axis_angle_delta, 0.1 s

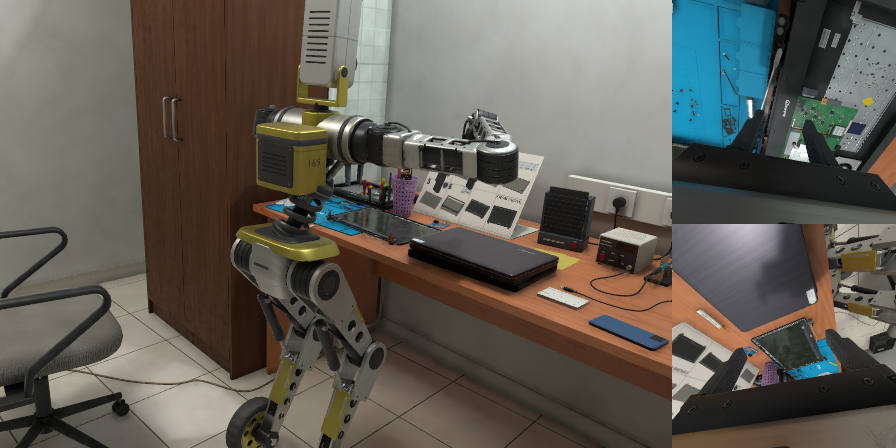R 312 -270 970, 13 40 -91, -95 30 0, 110. L 596 346 835, -1 0 -100, 100 -6 -1, 54. Base. Camera -1081 -1085 1320, 71 64 -29, 68 -73 4

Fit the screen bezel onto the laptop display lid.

right position: 0.0 0.0 0.0
left position: 0.1 0.2 -2.8; rotation: 0.51 -0.74 -0.44 0.1
base: 0.0 0.0 0.0
